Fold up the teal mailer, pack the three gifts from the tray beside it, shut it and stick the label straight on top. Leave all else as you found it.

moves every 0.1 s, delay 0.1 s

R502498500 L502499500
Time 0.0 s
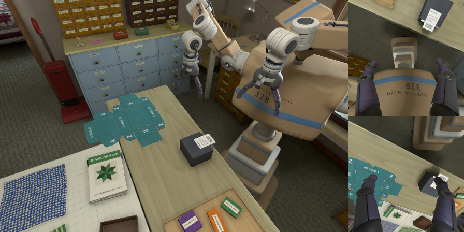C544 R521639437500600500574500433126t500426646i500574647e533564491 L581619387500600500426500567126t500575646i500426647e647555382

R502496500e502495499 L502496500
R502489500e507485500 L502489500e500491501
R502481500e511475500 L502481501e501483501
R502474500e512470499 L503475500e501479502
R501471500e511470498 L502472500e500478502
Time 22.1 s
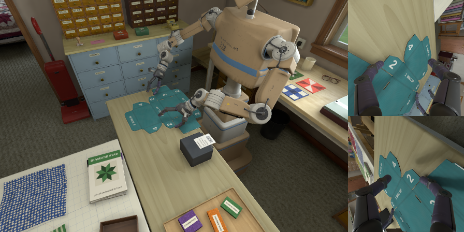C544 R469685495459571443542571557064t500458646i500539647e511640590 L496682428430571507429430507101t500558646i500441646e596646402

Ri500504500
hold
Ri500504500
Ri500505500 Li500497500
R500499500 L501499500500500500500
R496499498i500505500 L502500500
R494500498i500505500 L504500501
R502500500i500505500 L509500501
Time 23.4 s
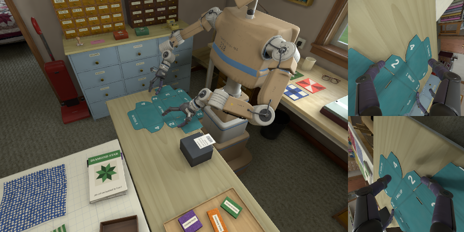C544 R474685496459571443542571557067t500458646i500542646e512640591 L502682429430571507429430507101t500558646i500441647e599647400

R489488499494490501500i500500501 L512488514507486497500i500501500
R491493498490482502500i500497500 L524498532513475495500e482503516
R493496499488480503500i500496500 L524501536513474496500i500503500e476496515
R494497498489482503500 L518500532511479497500e468471500
R494498497491484502500 L516500528510481496500e457443490
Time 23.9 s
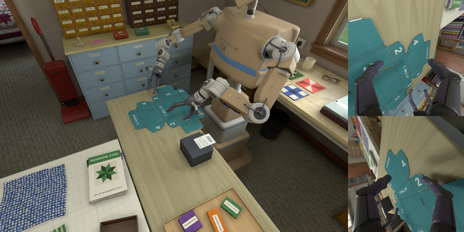C544 R469681495473561426526579556067t500458646i500542647e512638597 L510678439433574498429435473101t500558646i500441646e589642404

R493499496491484502500 L518502524511480495500e451424498
R493500496489482502500 L519502525512477494500e448420515
R493500497489481503500 L520502525512476494500e453427532
R494499497489482503500 L518500523511477494500e465446539
R495500496490483502500 L516500521510478495500e474462538
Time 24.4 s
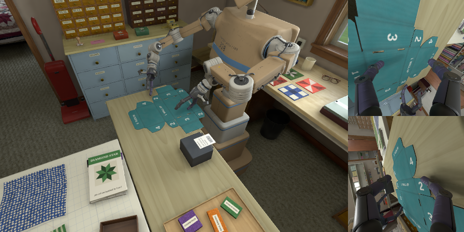C544 R465681492497546411506589545067t500458646i500542647e508635589 L518680453441580489443449436100t500558646i500442646e566607413

R495500495491484501500e485478450 L514500521510479495500e482474534
R494498497492487502500e490479446 L514499522511479495500e487479532
R496495500496492502500e496487463 L516499526514474494500e489478533
Re500496483 L517499530516469494500e491476534
L518499530517467494500e495477530
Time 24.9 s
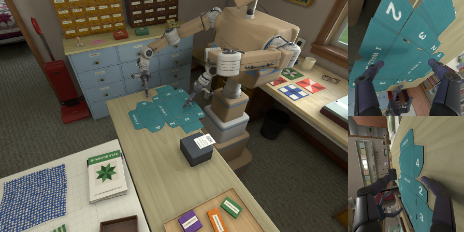C544 R462681491516534407494594533066t500458646i500542647e504628571 L526681465455588485474471408100t500558646i500442646e559594432

L516500526517467494500e498480523
L514502522518466494500e500486512
L512506517516470494500e500499503
L511517512510483496500
L509522509504494499500
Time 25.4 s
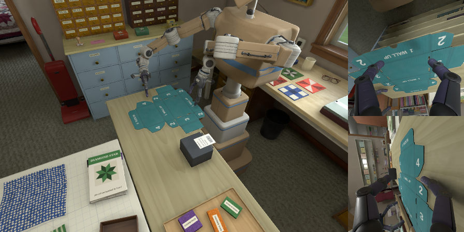C544 R462681491516534407494594534066t500458646i500542647e504628571 L534683477472595491527498404100t500558646i500442646e558590440

L506514505
R503498501 L503504501
hold
hold
hold
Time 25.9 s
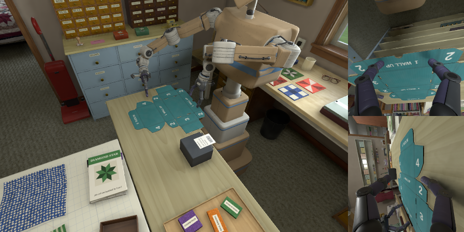C544 R462681491516534407494594534066t500458646i500542647e504628571 L535689479472596492529500404100t500558646i500442646e557594441

hold
R504497499
L501499499
hold
hold
L501504500
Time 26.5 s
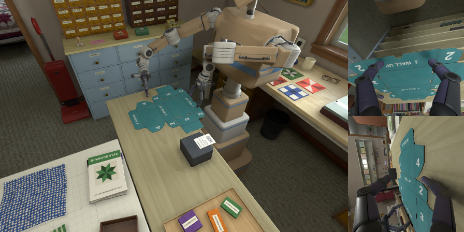C544 R462681491516534407494594534066t500458646i500542647e504628571 L535689479472596492529500404100t500558646i500442646e557594441

L501509502
L501510502
R503498498 L502508500
R505498491 L502507500
R507498482 L502505500500500500500
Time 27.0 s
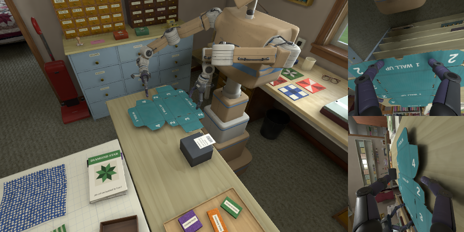C544 R462681490516534407494594534066t500458646i500542647e504628570 L535694479472596491529500404100t500559646i500442646e557598442

R509498475 L502503500
R511498471
R512498470
R512498473
R509497483 L501494500t500500501
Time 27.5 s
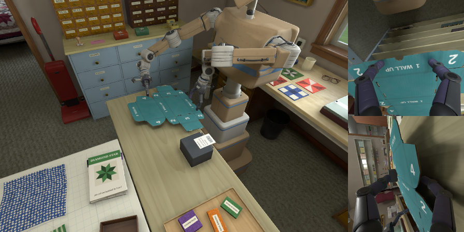C544 R466682476517534407494594534066t500458646i500542647e506629561 L535695480472596491529500404100t500559646i500442646e557599442

L501489500
L499483499
L495480496500500501500
R503498500 L482484488499500504500
L467489479498500507500t500500499e502492490
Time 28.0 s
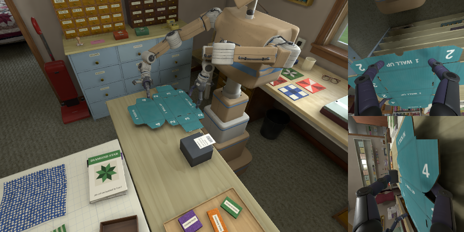C544 R467681473516534407494594534066t500458646i500542647e506629560 L533688479471595491529500404100t500559647i500442646e557593440

L460493475497500508500e502495490
Ri500499499 L459494475498500509500e502498489
R503498501 L465501479498500508500
L471507482498499506500
L484511490499500504500
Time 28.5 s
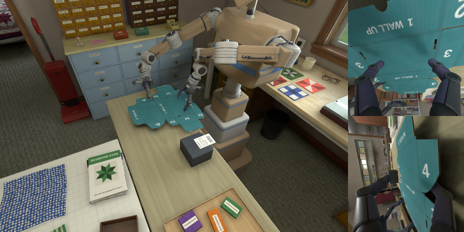C544 R467682473516534407494594534066t500458646i500541646e506629560 L512687467459590487529500404100t500559646i500442646e558594436

L495513496500500502500
L501512499
L502511500
Lt500500501
Li500500501
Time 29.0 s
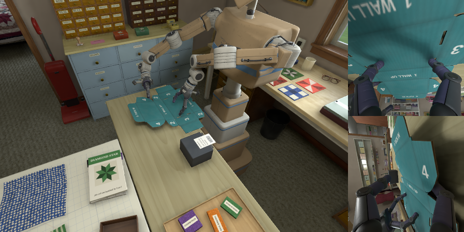C544 R467681473516534407494594533069t500458646i500544646e506629559 L509691465456589487529500404101t500559645i500442646e558597435

Ri500496501 Lt500499501
Li500500502
R504497500500500501500i500495501
R511487504496498509500 L502508500
R518476509492495518500i500494500 L502509500
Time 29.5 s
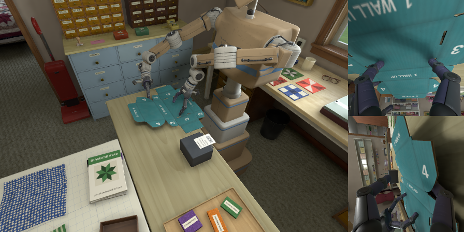C544 R468681473516534407492594533069t500458646i500544647e506630565 L509691465456589487529500404101t500559646i500442646e558597435

R523471513489496523500i500493500 Lt500498501
R527473514488498525500i500493499
R530477515488499525500e517520550
R533481516488500525500 Li500499501
R535488517488500524500 Lt500497501
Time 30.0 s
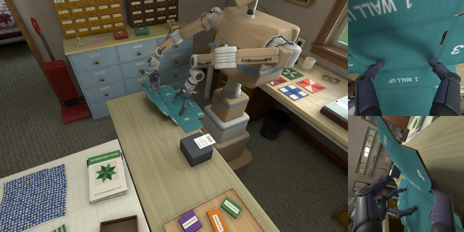C544 R481669480508521403451586514066t500458646i500541647e512640593 L509691465456589487529501404101t500560646i500443647e558597435

R536493516488500524500i500495499e515504534
R532499513490500520500e502488523
R527503510491499516500e490477510
R524505509492499514500e483475496
R518504508494500511500i500497500e486481492 Lt500496500i500498501
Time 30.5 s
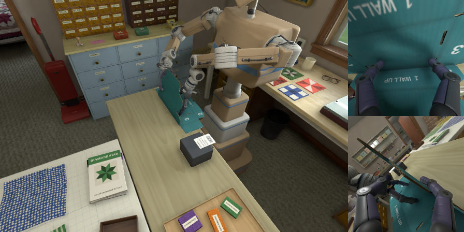C544 R496667487503505400422563501064t500458646i500539646e512634603 L509691465456589487529500404101t500560646i500443647e558597435

R508501505e493491495
R495500500504500495500i500498500
R483501496512500485500
R474504495518500479500i500500501 Lt500497501
R470507496521500478500i500501501
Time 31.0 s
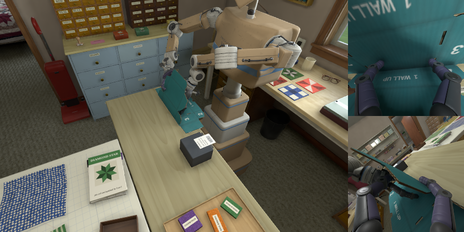C544 R495669488504512401427568505062t500458646i500538646e507626600 L509691465456589487529501404101t500559645i500442647e558597435

R470511497523499481500i500502501
R472514498523499483500i500502500
R476518502522499487500i500502500 Lt500496502
R480523506520498493500i500503500
R494512509514498497500
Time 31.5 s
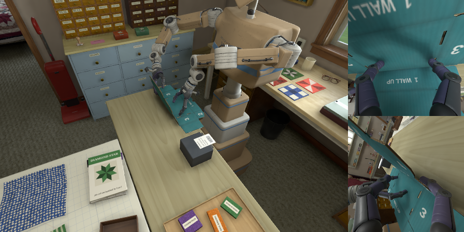C544 R480678488515546412450580534065t500458646i500540647e501616588 L509691465456589487529500404101t500559646i500442647e558597435

R513493510i500501500 Lt500496501
R527482505
R532482495
R530487483i500498499
R525494473501500500500
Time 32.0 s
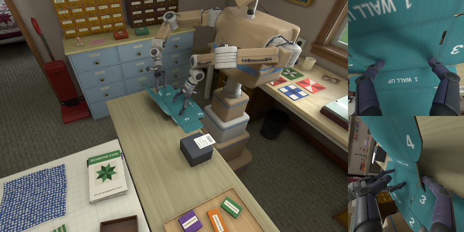C544 R489675490516553417451577540068t500458646i500543647e501611593 L509691465456589487529500404100t500559646i500442647e558597435

R516502468i500497499
R507508467i500496500 Lt500496500
R499511473
R494511480
R494507490
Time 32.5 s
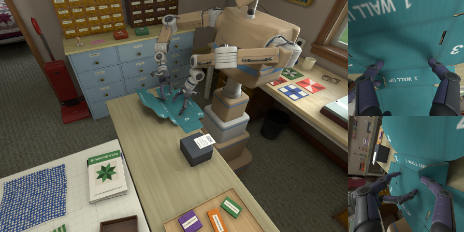C544 R493678475517554417451577541064t500458646i500539646e500615579 L509691465456589487529501404101t500558646i500441647e558597435

R497502497
R503494508i500501501
R509485521
R505483531i500502500
R496488535i500502500e502487530 Lt500496501
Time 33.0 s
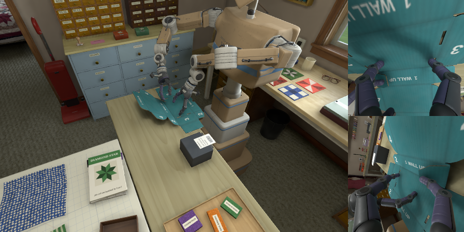C544 R494676479516554417451577541064t500458646i500539647e500612587 L509691465456589487529501404101t500558646i500441647e558597435

R492492534500501495500 Li500500501
R495494530501504488500
R504493527502508480500
R513490525503511474500
R514491517503509478500
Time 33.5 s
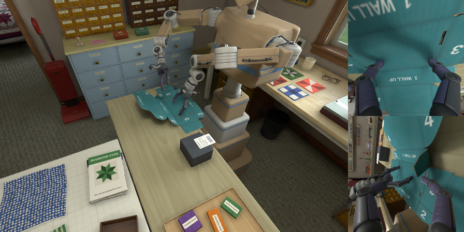C544 R493672495520551416472585545066t500458646i500541647e504610601 L509691465456589487529501404101t500559646i500442647e558597435

R508495507502505489500 Lt500496502
R502498501
hold
hold
hold
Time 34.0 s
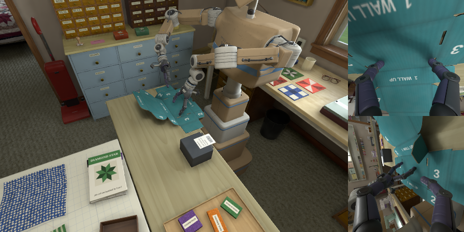C544 R496671499522550416488587548066t500458646i500541647e505610604 L509691465456589487529500404100t500559647i500442647e558597435

R501499499
R500500499 Lt500496500
R499500499
Li500499500
R501499499 Li500499500
Li500500501
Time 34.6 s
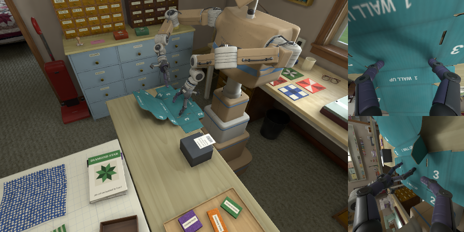C544 R495671499522550416488587548066t500458646i500541647e504610603 L509691465456589487529500404101t500559646i500442646e558597435

R503500501t500505500i500495500 Li500500501
R516506511497503499500
R532513523494506499500t500505500
R540516530492507499500t500505500i500495500
R542517531492508499500t500507499i500491499
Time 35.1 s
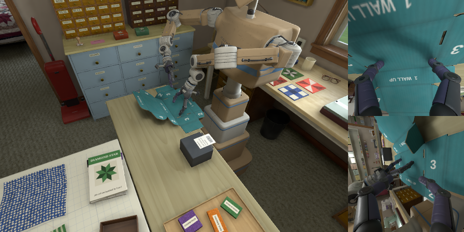C544 R506675506516544412492590543055t500464646i500536647e511615615 L509691465456589487529500404101t500559646i500442646e558597435

R542518531492508498500t500502500i500497500 Lt500495501
R540519528492507498500e523514523
R529529515494504499500i500502500e510519504
R516539498
R509529478500500500500 Li500501501
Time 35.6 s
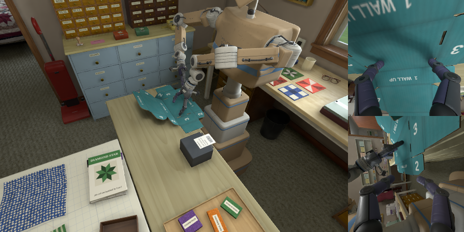C544 R522690516508534406497594533050t500466646i500533647e519625621 L509691465456589487529500404101t500559646i500442646e558597435

R508511464
R507497459
R506491461
R504481473503500500500 Li500501502
R502472483504500501500
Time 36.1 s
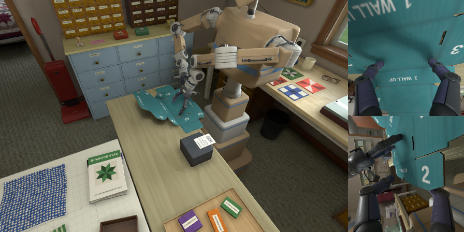C544 R525689498508535407497594535050t500466646i500533647e514632609 L509691465456589487529500404101t500559646i500442646e558597435

R496468489506500501500
R488469488506500501500i500495500
R480473485506500501500i500489500e484473488
R474480483506500501500i500485499
R473490483i500483499 Lt500495502
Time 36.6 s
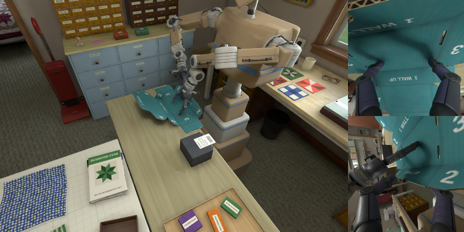C544 R518677492508546412497589546059t500466646i500542647e507620604 L508691465455589487530501405100t500559646i500442647e558597435

R477497486i500483499
R485499492i500484498
R493499498i500490499 Lt500496501i500500501
R501499511i500495499 Lt500495500i500505501
R507499525i500499500 Lt500492500i500511501
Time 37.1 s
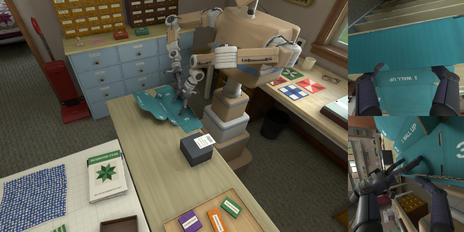C544 R512676490508547412496588546041t500466646i500524645e506619603 L508691465456589486530500405100t500558647i500442647e558597435

R509503533i500503501 Lt500491500i500512501
R507508533501498501500i500505501 Lt500492501i500511501
R505513531506489502500i500507501 Lt500494501i500508501
R502514527510480502500i500507501 Lt500495501i500506501
R490502512508484501500i500506501 Lt500496501i500504501
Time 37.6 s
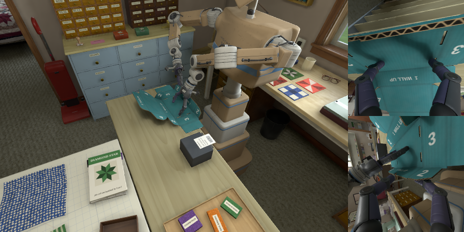C544 R516681507519553417487585551046t500466646i500529646e510615613 L508691465456589486530500405100t500559646i500442646e558597435

R480488494504493500500 Lt500497501i500503501
R481483479i500502500
R488485469 Li500502501
R500491466e488498471 Lt500498501
R510497466e490501471 Li500501501
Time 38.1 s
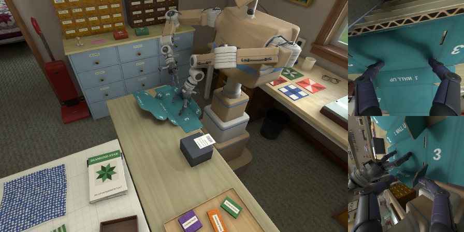C544 R509676497524556421484583553052t500466646i500535647e504611602 L508691465456589486530500405101t500559646i500442646e558597435

R519504472
R524509479i500497500 Lt500498500
R523510489
R519509497i500498500 L504509500
R512506500
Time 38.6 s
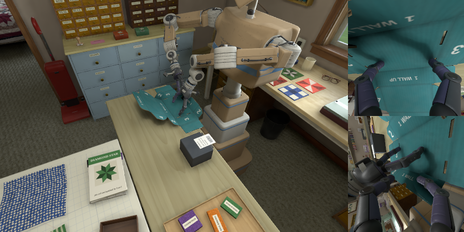C544 R518680488524556421484583554049t500466646i500532647e502616594 L508691465456589486530500405101t500559645i500442646e558597435

R504501500
R491494501 Li500501501
R479487504i500501500
R475485512
R478488519 Lt500499501
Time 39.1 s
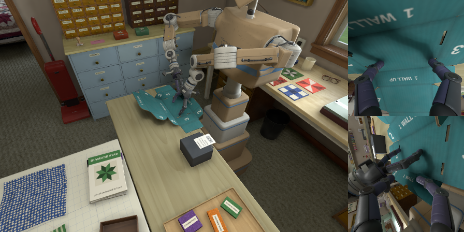C544 R512677490524556421484583553049t500466646i500532647e502613597 L508691465455589486530500405101t500559645i500442646e558597435

R485494526i500501500
R491499529500500499500i500501500
R490499524504505491500
R485497515508511482500
R481496510510513478500
